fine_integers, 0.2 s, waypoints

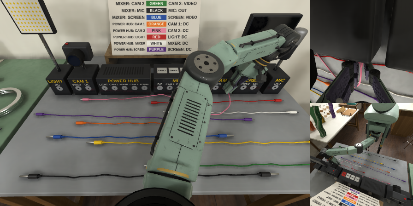R 755 -335 880, 5 37 -93, 3 -93 -37, 10. Base. Head 0 46. Camera 237 0 1322, 70 0 -72, 0 -100 0
75498,-33467,87957,-27625,-242,-716,1013,0,0,0,-12,8011

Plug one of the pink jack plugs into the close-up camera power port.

75490,-33460,87817,-27583,-156,-787,2133,5,-15,3,-130,7878
